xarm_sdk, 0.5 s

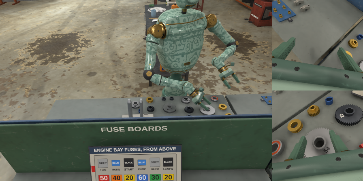R 490 -38 52, 65 51 -57, 60 -80 -2, 60. L 437 231 127, 79 18 -58, 24 -97 2, 110. Base. Camera 1289 -891 1018, -75 28 -60, 39 92 -5
right.set_servo_cartesian([490.2, -37.8, 51.6, -177.7, -55.5, 35.0])
right.set_gripper_position(460)
left.set_servo_cartesian([437.3, 230.7, 127.0, 178.2, -54.6, 15.3])
left.set_gripper_position(850)
base.move(0.0, 0.0, 0.0)

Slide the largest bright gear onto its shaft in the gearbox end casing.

right.set_servo_cartesian([489.5, -39.3, 30.1, -177.7, -55.5, 35.0])
base.move(0.0, 0.1, 0.0)
